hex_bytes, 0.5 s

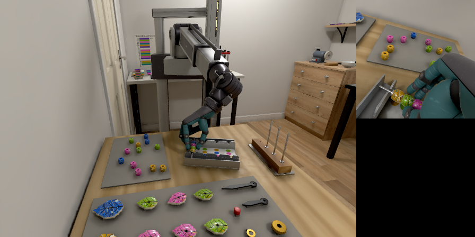R 44 333 536, -4 94 -35, -99 0 12, 18, tips 15 31 122, 24 65 123, 6 64 123, -8 29 65, -17 31 57. Camera 372, -1 40 92, 100 2 0

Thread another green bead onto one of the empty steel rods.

8477EB74F800800800BE480080080080080080080080E8007FB81386C7F680C86B
